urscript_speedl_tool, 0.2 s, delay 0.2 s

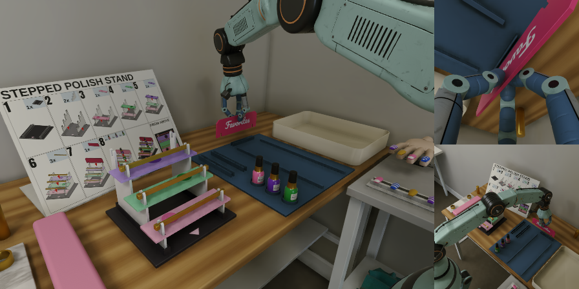R 72 282 883, 14 98 12, -65 0 76, 0, tips 0 -10 145, 6 5 144, -5 4 144. Base. Camera 393, 0 40 92, 100 -1 0

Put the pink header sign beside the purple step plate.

speedl(in_tool([0.196, -0.045, -0.130, 0.00, 0.01, -0.02]), a=5)
rq_move(235)
set_thumb([0.000, -0.003, 0.006])
set_index([0.006, 0.000, 0.005])
set_middle([-0.011, -0.001, 0.009])
set_base([0.000, 0.000, 0.00])
